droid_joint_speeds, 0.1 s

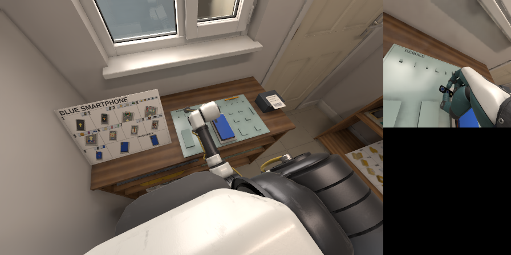R joints 6 1 101 -17 -73 30, 467 -285 58, 0 0 -100, 87 -49 0, 5, tips 18 32 106, 18 60 107, 6 45 64, -10 42 57, -22 41 52. Torso joints 380. Base. Camera 64 -31 708, 49 -21 -85, -39 -92 1

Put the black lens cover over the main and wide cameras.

[0.06, -0.07, -0.12, -0.42, -0.22, 0.68, 1.00, 0.000, 0.000, 0.000, 0.000, 0.000, 0.000, 0.000, 0.000, 0.000, 0.000, 0.000, 0.000, 0.000, 0.000, 0.000, 0.000, 0.000, 0.000, 0.00]
